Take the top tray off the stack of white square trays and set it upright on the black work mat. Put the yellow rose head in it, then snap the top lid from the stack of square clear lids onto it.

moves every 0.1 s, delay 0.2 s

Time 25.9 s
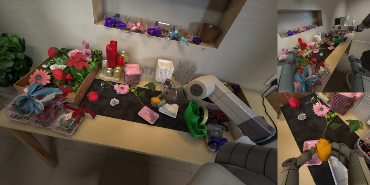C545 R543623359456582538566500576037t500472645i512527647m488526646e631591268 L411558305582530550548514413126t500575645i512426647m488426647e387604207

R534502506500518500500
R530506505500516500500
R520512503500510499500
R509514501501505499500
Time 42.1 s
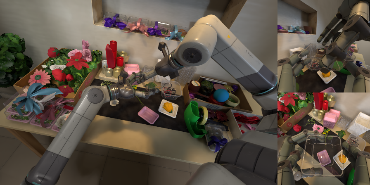C545 R526583356475584549585494553109t500434646i512559647m488561647e625567305 L523591354589499545545496411079t500552645i512453646m488458647e440615239

hold
R501492494
R505481487499500500500
R509471479498502500500
R511466474496506501500
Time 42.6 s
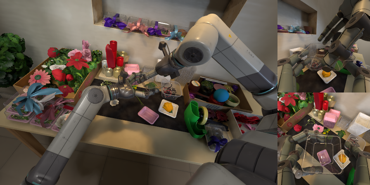C545 R526581355475584548585494553111t500435646i512562647m488563647e625567305 L523591354589499545545496411077t500551645i512453646m488460647e440615239

R510469474496507501500 L500498498507500503500
R507476479496505500500 L500498499518500509500
R504486487497503500500 L499498499531500516500
L499498499541499521500
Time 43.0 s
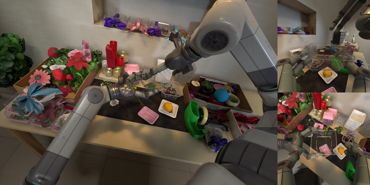C545 R530569346477586546588498547111t500435646i512562647m488563647e624566307 L523591354589498545545504411077t500551645i512454646m488460647e440616239

L500499498547499524500
L501498498550499525500
L500498498550500525500
L500498498550499526500
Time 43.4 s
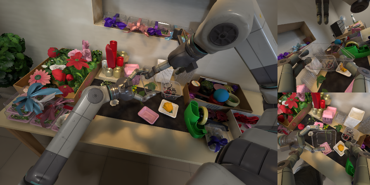C545 R531567344478587545589499545111t500435646i512562647m488563647e623564308 L522591354589499545535564432076t500551645i512454646m488460647e439615239

L500498499550499526500
L500498499550499525500
R500498498 L500498498550500525500
L500498498551499526500e495497503
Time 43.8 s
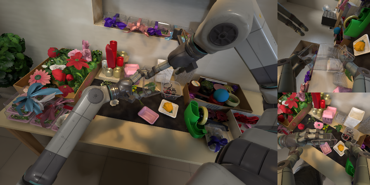C545 R531567344478587545589499546111t500435646i512562647m488563647e623564308 L522591354589499545505600493076t500550645i512454646m488460647e438615240

L500498498550499526500
L499499499549499525500
L499498499549499525500t500496500i500505500m500502500
L500498498550499525500
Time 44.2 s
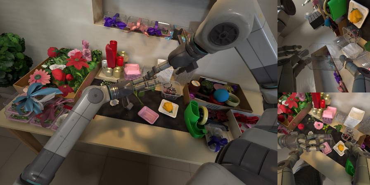C545 R531567344478587545589499546111t500435646i512562647m488563647e623564308 L523591354589499545472576558076t500550645i512454646m488460647e436614240

L500498498544499522500
L500499498533500517500
L500498499519500510500
L500498499509500505500
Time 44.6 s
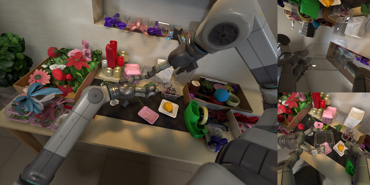C545 R531567344478587545589499546111t500435646i512562647m488563647e623564308 L523590354589498545455514588075t500550645i512454646m488461647e436614240

hold
L499499498500500500500
hold
R498505502t500505500i500496500m500497500 L500498498
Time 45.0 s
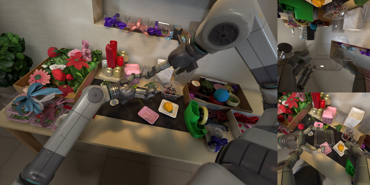C545 R531567344478587545589499546111t500435646i512562647m488563647e623564308 L523591354589499545455500589075t500550645i512454646m488461647e436613240

R495516509e502500496
R493528515501500499500
R491534519t500501500i500500499m500501500
R491534518501501500500t500501500i500499500m500499500
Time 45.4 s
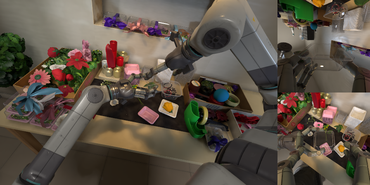C545 R530572346478587545589499546104t500439646i512559647m488561647e624564307 L523591354589499545455500589075t500550645i512455646m488461647e436613240

R492529515t500499500i500501500m500501500
R494523512t500501500i500497500m500498500
R495518509t500500499i500499500m500499500
R497511505t500502500m500500499
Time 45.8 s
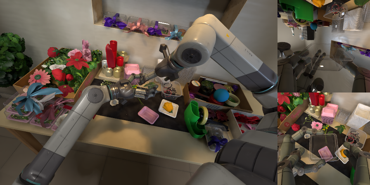C545 R526586354479587546589498545103t500440646i512559647m488561647e624565306 L523591354589499545455500589075t500550645i512455646m488461647e436613240

Rt500503500i500499500m500499500
Rt500499500i500501500
Rt500499500m500499500
hold
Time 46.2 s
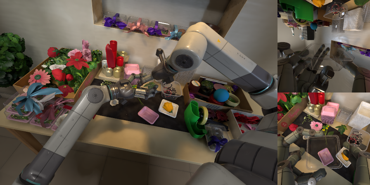C545 R525590356479586546589498545100t500441646i512558647m488559647e624565306 L523590354589499545455500589075t500550645i512455646m488461647e436613240

Rt500505500i500494500m500496500
Rt500511500i500488500m500490500
Rt500511500i500488500m500489500
Rt500508500i500488500m500489500
Rt500495500i500488500m500489500
Rt500496500i500499500m500499500
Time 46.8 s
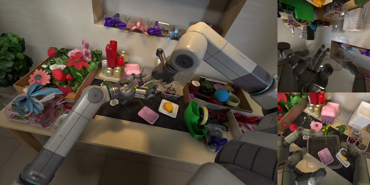C545 R525590356479586546589498545084t500449646i512549647m488551647e624565306 L523591354589499545455500589075t500550645i512455646m488461647e436613240

Rt500498500i500501500
Ri500502500m500501500
Rt500505500i500496500m500495500
hold
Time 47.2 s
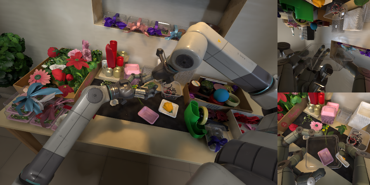C545 R526590356479586546589498545085t500446646i512545647m488549647e625566306 L522591354589499545455500589075t500550645i512454646m488461647e436613240

hold
Lt500498500i500502500m500501500
Lt500501500i500500501m500500501
Li500499500m500499500
Lt500502500i500499500m500498500
Lt500502500i500498500m500498500
Lt500503500i500498500m500497500
Lt500507500i500491500m500487500
Li500492500m500486499
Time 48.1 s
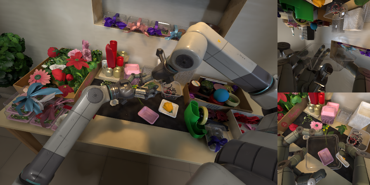C545 R525590356479586546589498545081t500448646i512544647m488548647e624566306 L523590354589499545455500589080t500553645i512452647m488459647e436613240

Lt500503500i500495500
Lt500499500
Rt500505500i500497500m500496500 Lm500498500
hold
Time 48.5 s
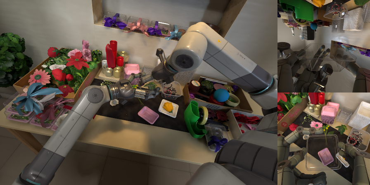C545 R525590356479586546589498545080t500448645i512543647m488547647e624565306 L523591354589499545455500589096t500558645i512445647m488446647e436613240

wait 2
L494498496
L484498490
R505499501 L473498485
R514499506 L466497481
R523501509501503500500 L464495477e474507481
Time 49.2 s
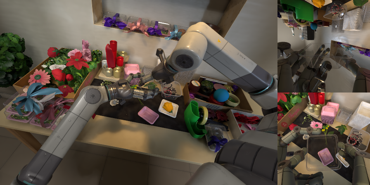C545 R525590356479586546589498545079t500449645i512543647m488547647e624565306 L520590353589499545455500589095t500557645i512445647m488444647e434614239

R527506509501509500500 L465491473e473506479
R525512506500515500500 L467488469e473506476
R521515503500518500500 L468484465
R518517501500519500500 L472483465
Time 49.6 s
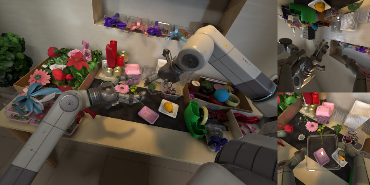C545 R533591360481586547592498540079t500449645i512543647m488546647e627572300 L506589344589499545455500589095t500557645i512445647m488444647e423618230

R517517500500519501500e503501493 L476483469
R517517500500519501500i500496500m500496500 L483488476
R518516501500519500500 L488492484
R518517501500519500500 L494495491
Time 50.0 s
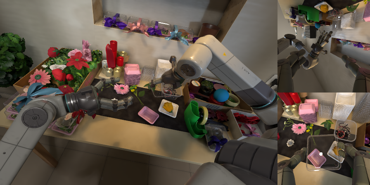C545 R542599361493586550599499515078t500449645i512543647m488546647e628575296 L494583331589499545455500589095t500557645i512445647m488444647e413620220

R517517501500519500500
R518518501500519500500
R519519501500519500500
R519522501500517500500
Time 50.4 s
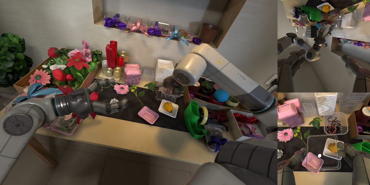C545 R549607362506586550599500488078t500449645i512542647m488546647e629576294 L491581327589499545455501589095t500557645i512445647m488444647e411620217

R519526502500514500500
R518526502500510500500
R514522501
R509514500
